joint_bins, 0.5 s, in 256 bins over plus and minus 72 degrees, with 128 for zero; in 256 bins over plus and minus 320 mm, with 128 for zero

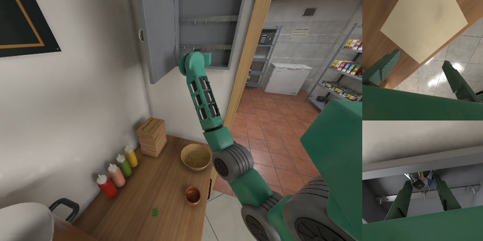R joints 43 20 78 40 105 73 7, 368 -809 621, 3 -100 0, 99 3 -10, 51. L joints -46 -51 77 87 59 -147 48, 237 -8 93, 0 0 -100, -84 -54 0, 104. Torso joints 517. Base. Head -70 35. Camera 230 -83 717, 28 -77 -58, -94 -34 0

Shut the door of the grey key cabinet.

128 128 128 128 128 128 128 177 128 128 128 128 128 128 128 255 128 128 128 128 128 128
